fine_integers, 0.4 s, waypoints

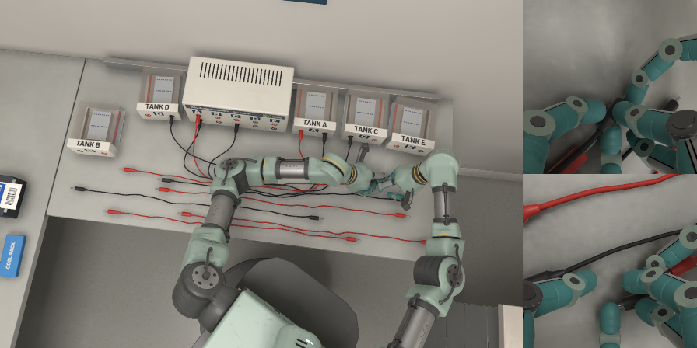R 593 -34 20, -24 24 -94, 28 95 17, 25, tips 0 -21 147, 17 10 146, -17 10 146. L 592 8 18, 44 -54 -72, 46 -55 69, 9, tips 0 11 145, 12 -6 145, -11 -5 145. Base. Camera 147 121 1242, 20 15 -97, 59 -81 0
59283,-3436,1996,-3686,-28250,-2995,2450,0,-2052,14666,1737,990,14609,-1748,1020,14649,59194,817,1842,22576,8126,3269,859,0,1140,14526,1157,-583,14540,-1128,-544,14537,0,0,0

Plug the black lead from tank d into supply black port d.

60061,-5345,4496,-3739,-28204,-3094,2595,0,-2095,14681,1823,1043,14605,-1810,1069,14704,57263,6839,7842,21546,10594,5571,0,0,319,14114,-149,19,13739,198,84,13801,-4,16,0
